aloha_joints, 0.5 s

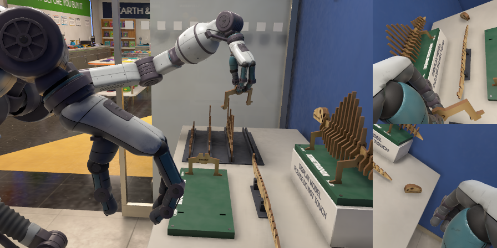R joints 121 87 -60 112 83 -79 24, 652 -519 249, 0 -1 -100, 100 0 0, 50, tips 22 23 153, 30 93 155, 6 94 154. L joints 130 41 -63 73 93 -90 -24, 875 256 303, -1 12 -99, -57 82 11, 1, tips 22 -46 153, 30 -66 154, 6 -67 154. Torso joints 284. Base. Camera 754 -917 489, -6 96 -28, 100 7 1
[2.261, 0.717, -1.091, 1.268, 1.627, -1.566, -0.411, 0.00, 0.022, -0.046, 0.153, 0.030, -0.066, 0.154, 0.006, -0.067, 0.154, 2.104, 1.516, -1.054, 1.948, 1.447, -1.380, 0.427, 0.42, 0.022, 0.023, 0.153, 0.030, 0.093, 0.155, 0.006, 0.094, 0.154, 0.284, 0.000, 0.000, 0.000]

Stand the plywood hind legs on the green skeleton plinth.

[2.258, 0.563, -1.097, 1.299, 1.717, -1.649, -0.539, 0.00, 0.025, -0.067, 0.146, 0.029, -0.055, 0.150, 0.007, -0.060, 0.151, 2.104, 1.516, -1.054, 1.948, 1.447, -1.380, 0.427, 0.42, 0.022, 0.023, 0.153, 0.030, 0.094, 0.155, 0.006, 0.094, 0.154, 0.283, 0.000, 0.000, 0.000]
